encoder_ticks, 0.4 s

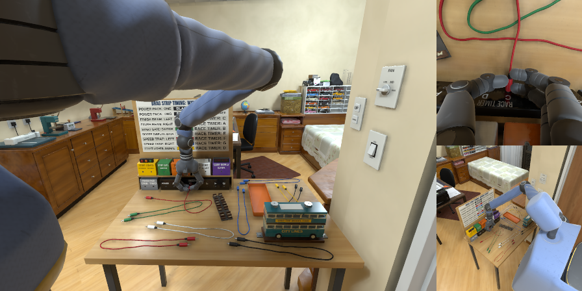R joints 90 42 -118 94 -60 -5 56, 795 -308 23, 7 0 -100, 7 100 0, 2, tips 0 -13 159, 15 10 160, -15 13 161. Torso joints 792. Base. Camera -121 -425 556, 95 -4 -31, -5 -100 -2
3076,2521,707,3114,1364,1991,2683,2,0,-13,159,15,10,160,-15,13,161,792,0,0,2048

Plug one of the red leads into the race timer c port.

3075,2515,710,3097,1364,1997,2677,0,0,2,149,15,-2,153,-15,-1,153,792,0,0,2048
